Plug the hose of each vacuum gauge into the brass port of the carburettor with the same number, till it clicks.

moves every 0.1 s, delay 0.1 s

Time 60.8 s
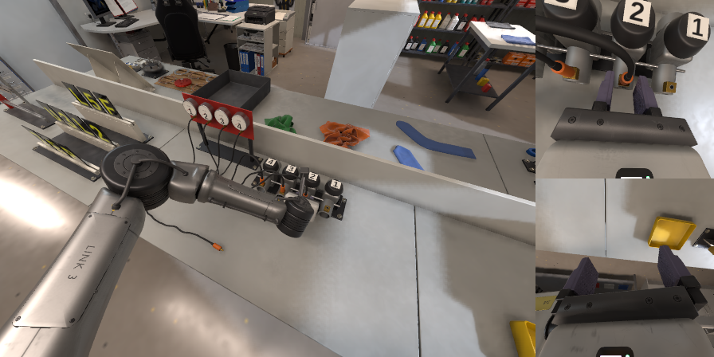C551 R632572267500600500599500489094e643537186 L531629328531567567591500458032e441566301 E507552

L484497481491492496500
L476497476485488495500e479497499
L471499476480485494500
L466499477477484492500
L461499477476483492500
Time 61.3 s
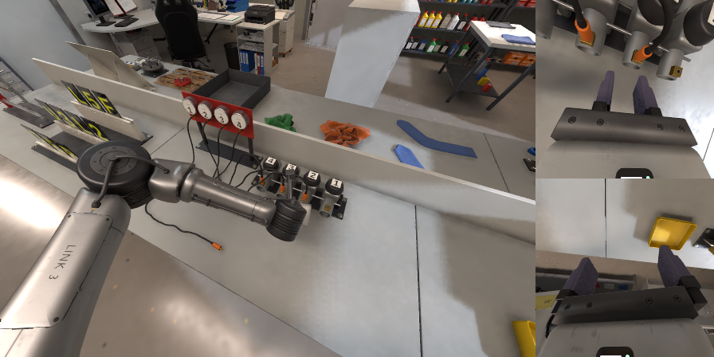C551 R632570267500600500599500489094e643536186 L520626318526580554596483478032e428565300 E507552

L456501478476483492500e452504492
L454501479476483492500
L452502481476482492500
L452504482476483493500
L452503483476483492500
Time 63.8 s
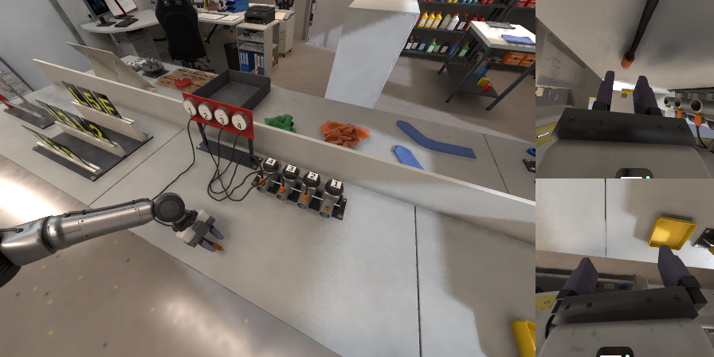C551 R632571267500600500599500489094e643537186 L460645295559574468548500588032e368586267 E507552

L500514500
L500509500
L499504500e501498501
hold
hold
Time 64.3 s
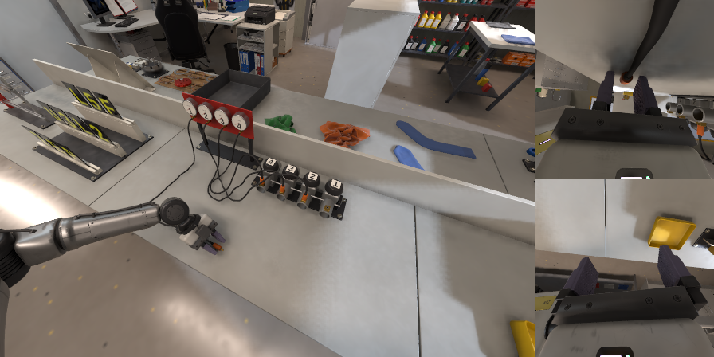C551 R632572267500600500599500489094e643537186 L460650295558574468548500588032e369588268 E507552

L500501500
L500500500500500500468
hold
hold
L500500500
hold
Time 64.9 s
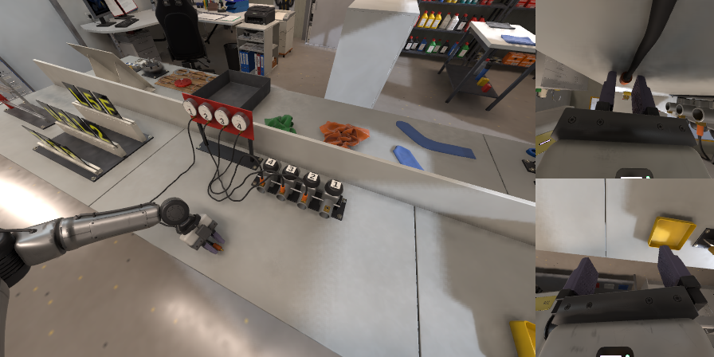C551 R632572267500600500599500489094e643537186 L460650295558574468548500588018e369588268 E507552

hold
hold
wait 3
L504488501508505502500
L509476502515511504500
L517469504519514506500
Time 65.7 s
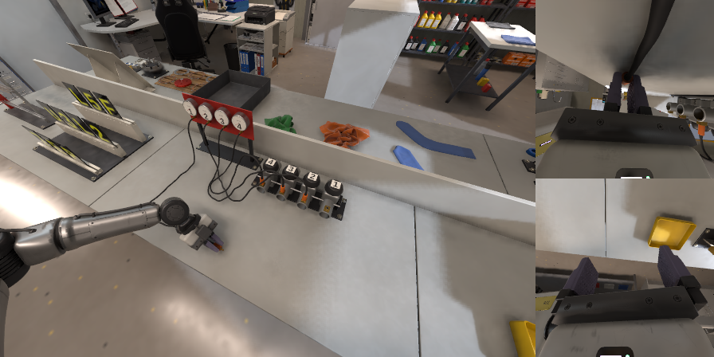C551 R632572267500600500599500489094e643537187 L461647296555578471553495585013e370584269 E507552

L525468505521516507500
L536468507523517508500
L544471509523516507500e536477534
L550474510523516507500e547476537
L554476511523516507500e554476536
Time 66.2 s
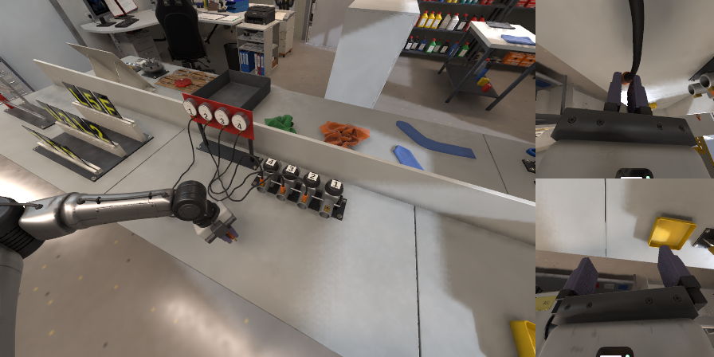C551 R632572267500600500599500489094e643537187 L479631299538592492577474559013e386573285 E507552

L557479512522516507500
L559481512522516507500
L560484512522516507500
L560487513522515507500e566482517
L559490515523516507500e565483511
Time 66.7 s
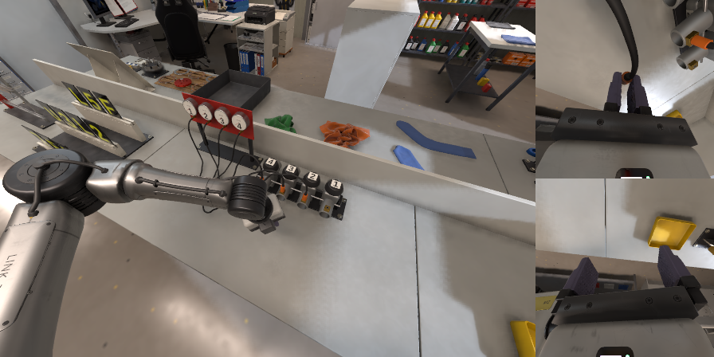C551 R632571267500600500599500489094e643537187 L510620306526594521593469520013e421562299 E507552

L558492515523517507500e565484505
L555495515523517507500e561486500
L549497516523516507500
L542500516523516507500
L534502515522516507500
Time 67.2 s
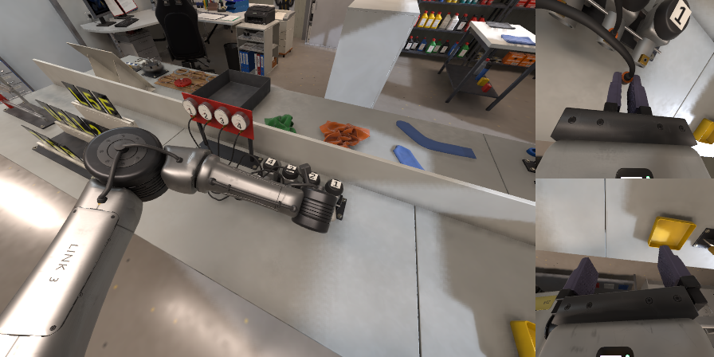C551 R632571267500600500599500489094e643537187 L537617314525584549597480484013e447556300 E507552

L524504514520515506500
L514506512517512505500
L506509507511507503500e510501498
L501511503
L500510501
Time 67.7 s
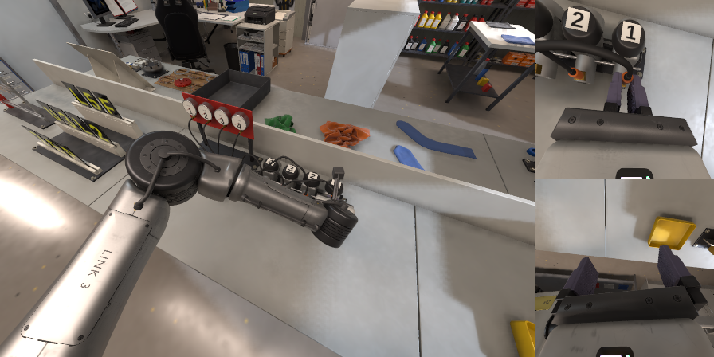C551 R632571267500600500599500489094e643537187 L549620320531567568591500458013e460557298 E507552

L499508500
L499505500
L499504500
hold
L500501500
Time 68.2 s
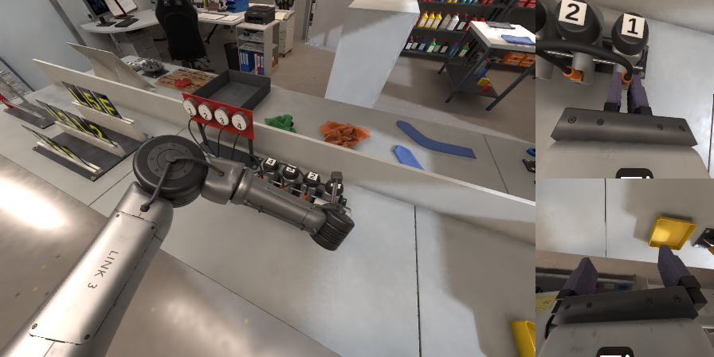C551 R632571267500600500599500489094e643537186 L549623320531567568591500458013e460559298 E507552

hold
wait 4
L500502500
L500505500
L500506500
L500506500
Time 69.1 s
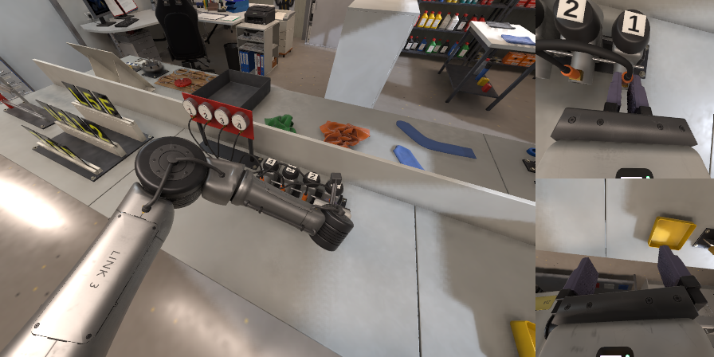C551 R632571267500600500599500489094e643537186 L549625320531567568591500458013e461561298 E507552

L500506500499501501500
L499506499
L499508498
L499511498499500501500
L498512498498500501500
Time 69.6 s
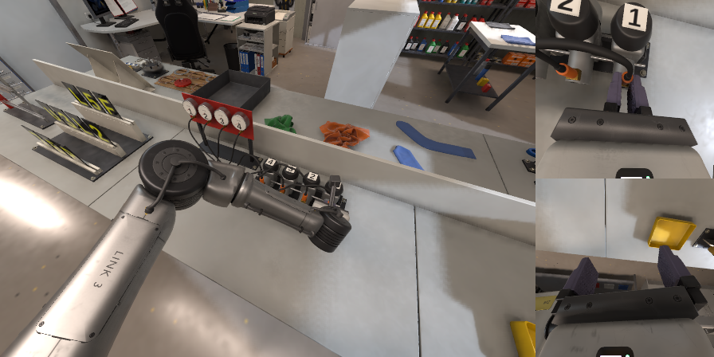C551 R632571267500600500599500489094e643537186 L549627320532567567590500457013e460562298 E507552

L498514497
L498516497497500502500
L498517496e505504499
L497516496496500502500e502504500
hold
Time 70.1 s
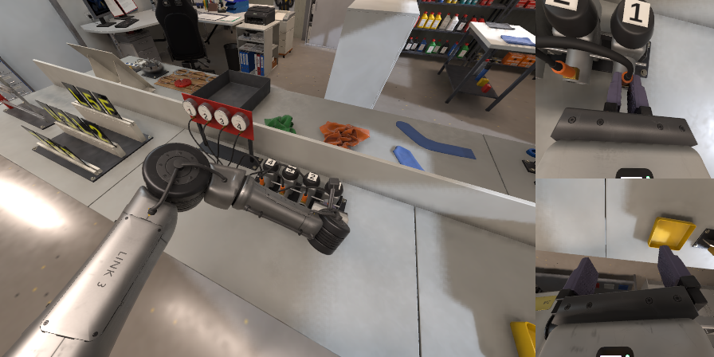C551 R632571267500600500599500489094e643537186 L549628319532566568591500458013e461563298 E507552

hold
hold
L498511497497500502500
L499506498498500502500
L500502499499500501500
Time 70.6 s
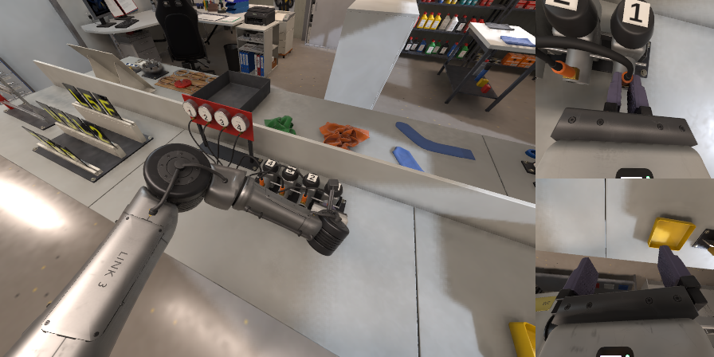C551 R632572267500600500599500489094e643538186 L549629319532566568591500458013e461564298 E507552

L500499500
L500498500
hold
hold
L500500500
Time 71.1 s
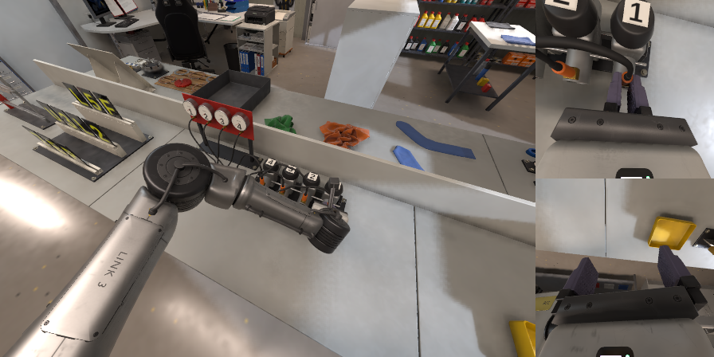C551 R632572267500600500599500489094e643538186 L549629320532567567591500458013e461563299 E507552

hold
hold
hold
L500500500500500500519
hold
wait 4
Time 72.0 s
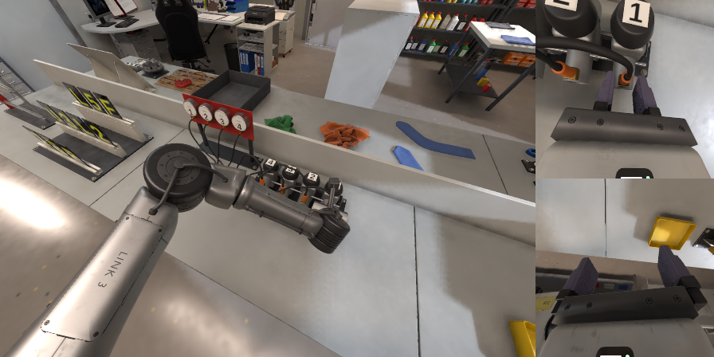C551 R632572267500600500599500489094e643538186 L549629320532567567591500458032e461564299 E507552

L496498493
L488492474
L481484459501500500540e492485500
L480477457501499500540e493480499
L483473464500499500540e494479498
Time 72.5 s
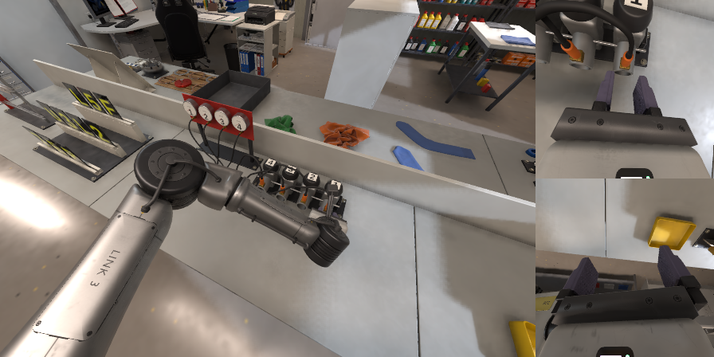C551 R632572267500600500599500489094e643537187 L544624308532566568590500457032e458558299 E507552

L487472473499500500540e492478498
L491478482500500500540
L496488491500500500540
L499497497500500501537
hold
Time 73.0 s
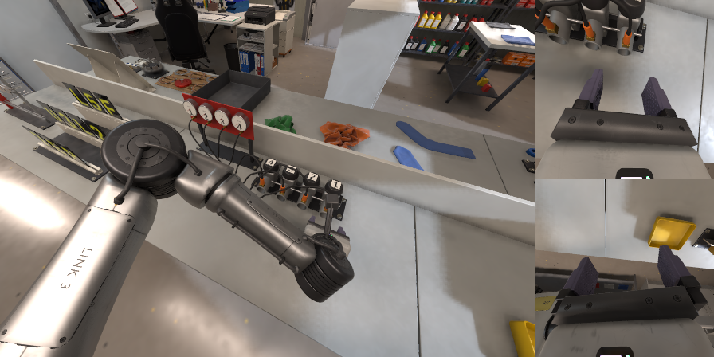C551 R632572267500600500599500489094e643537186 L538613297532566568591500458066e456551298 E507552

L500500501500500500500
hold
hold
hold
hold
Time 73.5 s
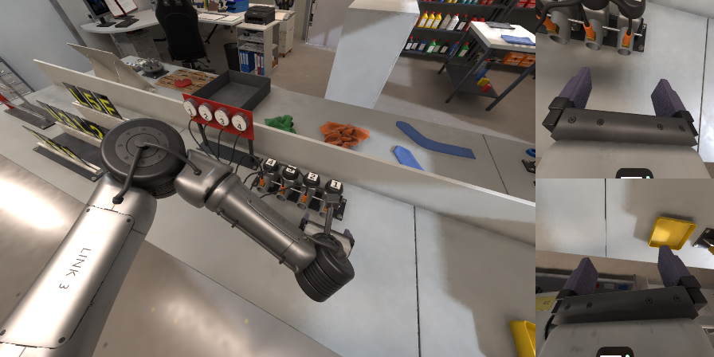C551 R632572267500600500599500489094e643537186 L538613297531566568591500458094e455551298 E507552

hold
hold
hold
hold
hold
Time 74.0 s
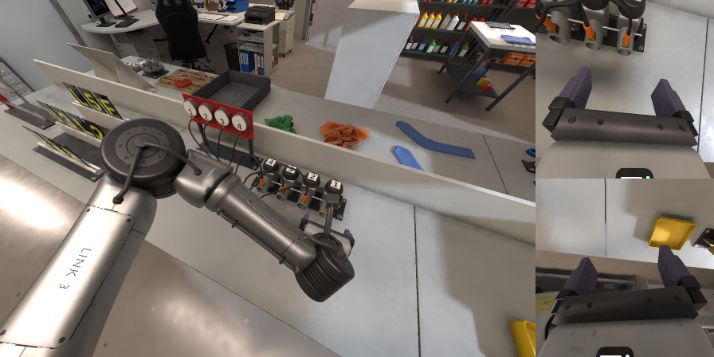C551 R632572267500600500599500489094e643537186 L538613297531566568591500458094e455551298 E507552

hold
hold
hold
hold
hold
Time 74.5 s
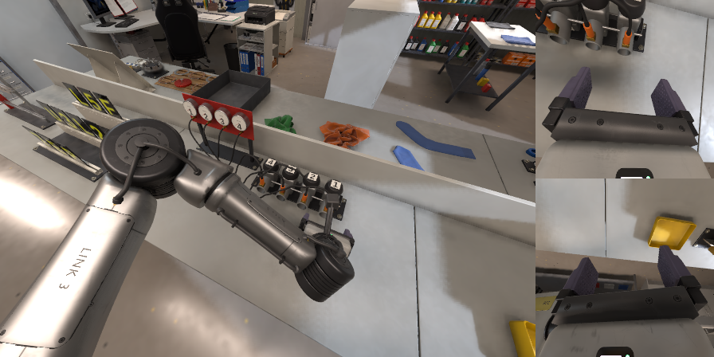C551 R632572267500600500599500489094e643537186 L538613297531566568591500458094e455551298 E507552

done
